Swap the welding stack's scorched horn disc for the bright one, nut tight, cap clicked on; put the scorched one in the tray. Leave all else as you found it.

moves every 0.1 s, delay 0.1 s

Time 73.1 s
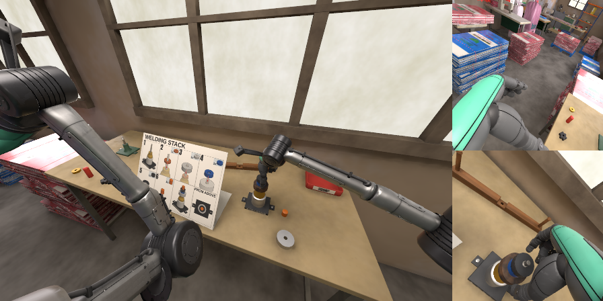C534 R535604359500600500519500598037t515508625i515576625m506543574r491541566l479539560e593563277 L395537321457560568585500553096t515512623i521394624m504394625r487393622l472396602e473584287

Rt500510500i500488500
Rt500510500i500490500
Rt500510500i500500499
R500499499t500501499i501493498
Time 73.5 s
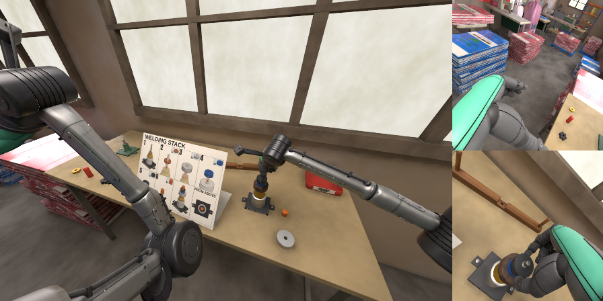C534 R535603359500600500519500598022t515519625i514568627m506543574r491541566l479539560e593563277 L395537321457560568585500553096t515512623i521394624m504394625r487393622l472396602e473584287

R500492499t501508498i502485496m500500498r499500498l500500498
R500483500t501515496i503477493m500500497r499500497l501500497
R499477500t502519496i504476493m500500497
R501477499t502520496i504477493m500500497r500500497l501501497
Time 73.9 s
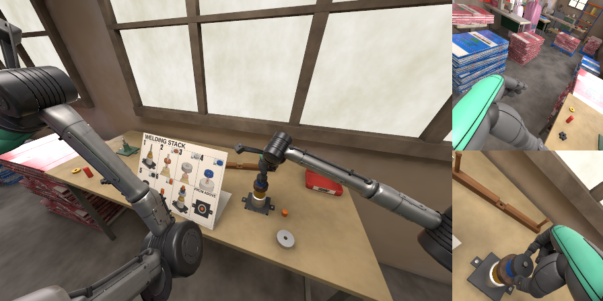C534 R535599359500600500519500598021t515519624i515567625m506543572r490540563l479539558e593561277 L395537321457560568585500553096t515512623i521394624m504394625r487393622l472396602e473584287

R514485501500499500500m500500497r500500497e509491497
R529497504500498500500t502521495m500500497l500500498e517494490
R541513506500497500500m500500497r500501497l500500498e522500484
R544523506
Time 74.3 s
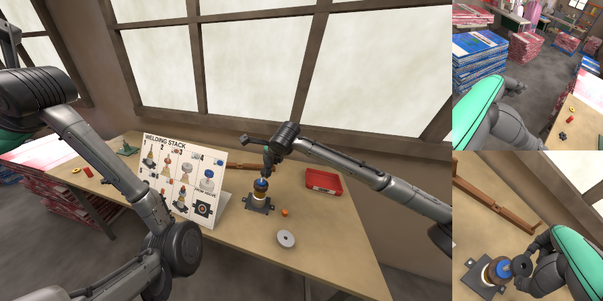C533 R542596360500600500517500598021t515519624i516566626m506544568r490540560l479540555e599559275 L395537321457560568585500553096t515512623i521394624m504394625r487393622l472396602e473584287

R543533506500498500500m500500497r500501497l500501498
R539537506500498500500
R533543505m500500497r500501498l500501498
R528546504500499500500
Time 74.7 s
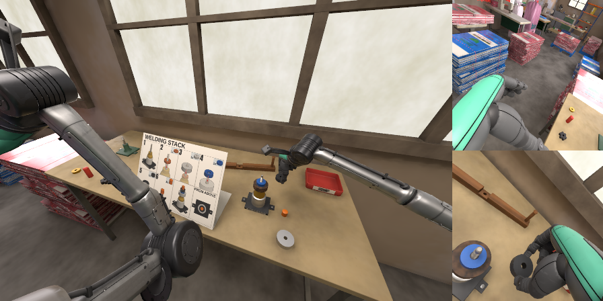C534 R558609363500600500514500599021t515519624i516566626m507544565r490541557l478541553e604563268 L395537321457560568585500553096t515512623i521394624m504394625r487393622l472396602e473584287

R522548503500499500500
R517548502501499500500m500501499r500501499l500501499e499513494
R510544501501499500500
R506539501
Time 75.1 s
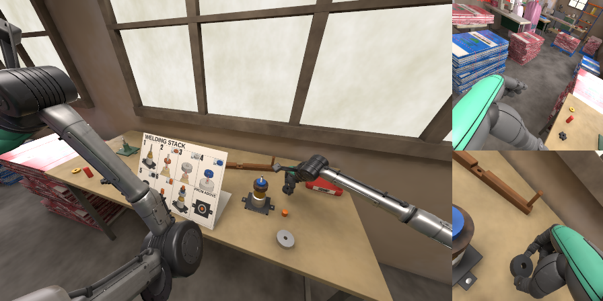C534 R567630364500600500513500599021t515519624i516566626m507544563r490543556l478542551e604569265 L395537321457560568585500553096t515512623i521394624m504394625r487393622l472396602e473584287

R503530500500499500500
R502522500
R501511500
R501504500
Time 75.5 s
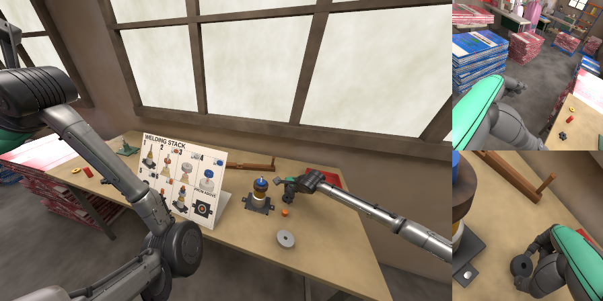C534 R568640364500600500512500599022t515519624i516566626m507545563r490543556l478542551e602572265 L395537321457560568585500553096t515512623i521394624m504394625r487393622l472396602e473584287

hold
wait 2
R500502500t501511498i501489497
R500503500t500501500i500500501
Rt500499500i500501500
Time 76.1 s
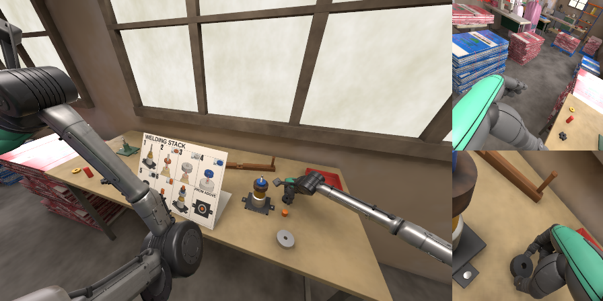C533 R568640364500600500512500599023t515517624i515566626m507545563r490543556l478542551e602572265 L395537321457560568585500553096t515512623i521394624m504394625r487393622l472396602e473584287

Rt500499500i500502500
Rt500499500i500502500
R500499499t500498500i500503500
R500487499t500493500i500514500m500499504r500500503l501499503
R500471499500501502500t500487500i500522499m500498507r500499504l500499503
R499454498501504507500t500485500i500521499m500499509r500498507l501498506
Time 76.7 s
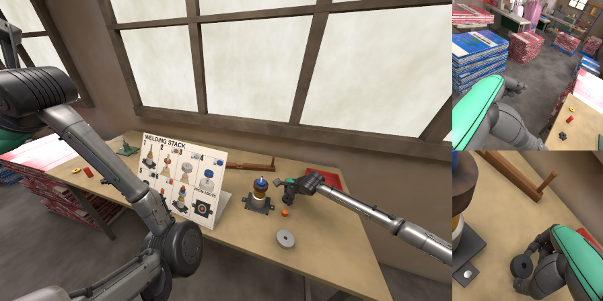C534 R568637364500600500512500599032t515512624i515575626m507544565r490543557l478541552e603571264 L395537321457560568585500553096t515512623i521394624m504394625r487393622l472396602e473584287

R498447495502508513500t500484500i500517499l500499503e518483490
R493447492504511519500t501484499i500514500m500501504r500500503l500500503e520485486
R489451488505513523500t500490499r500500502l500500502
R483459483506514524500t500497500m500500502r500500502
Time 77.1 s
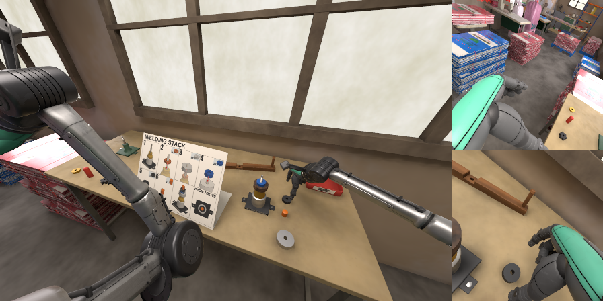C533 R566617362481598506524499597065t515491624i515599625m507543573r490541563l478540557e611566259 L395537321457560568585500553096t515512623i521394624m504394625r487393622l472396602e473584287

R479466481507514524500t500502501
R475475479509514524500r500500502l500500501
R474481480510515524500r500499501
R475489482511515523500
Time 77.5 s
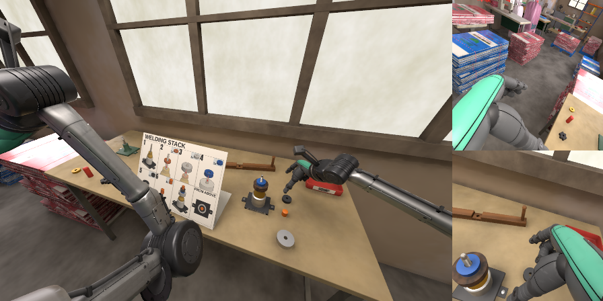C534 R555603354451583526545499589065t515492624i515601625m507543574r490541566l478540559e616567249 L395536321457560568585500553096t515512623i521394624m504394625r487393622l472396602e473584287

R477494485512514521500l501499501
R481499489512512519500
R485501493511510516500
R490503497509508513500
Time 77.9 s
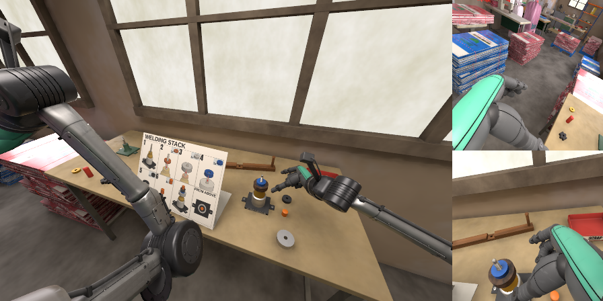C534 R548601351439565545559499581065t515492624i515601625m507543574r490540566l479539560e615575242 L395536321457560568585500553096t515512623i521394624m504394625r487393622l472396602e473584287

R493503499506506509500
R497502500503504505500
R499501500
hold
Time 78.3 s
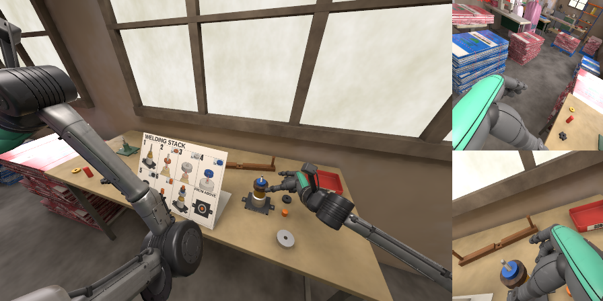C534 R545601350436555554565500576065t515492624i515601625m507543574r490540566l479539560e613580240 L395536321457560568585500553096t515512623i521394624m504394625r487393622l472396602e473584287

hold
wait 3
R499500500
hold
hold
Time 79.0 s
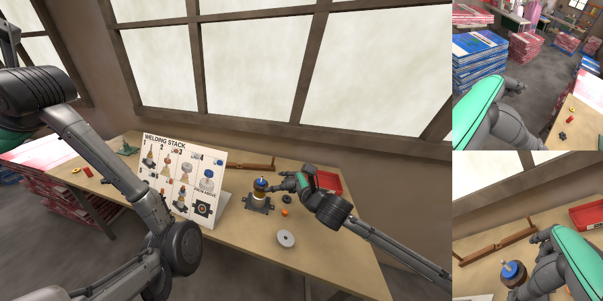C534 R545601350436555554565500576065t515492624i515601625m507543574r490540566l479539560e613580240 L395536321457560568585500553096t515512623i521394624m504394625r487393622l472396602e473584287

hold
R490507509t500506500i500496500e491506510
R481515518t500511500i500490500e481513518
R477517522t500511500i500489500e477516521
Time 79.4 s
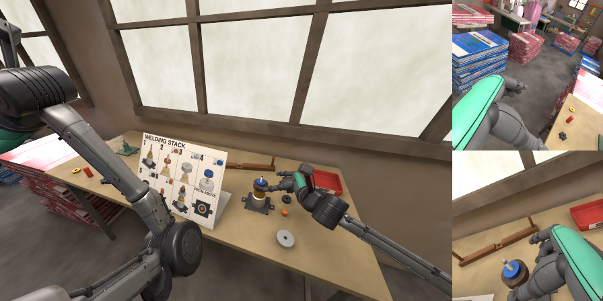C533 R541604354436555554565500576057t515498625i515596626m507543574r490540566l479539560e609583244 L395537321457560568585500553096t515512623i521394624m504394625r487393622l472396602e473584287

R481514518501500500500t500510500i500489500e481513516
R489508510t500511500i500489500
R496503503t500512500i500489500
R501501500t500510500i500489500
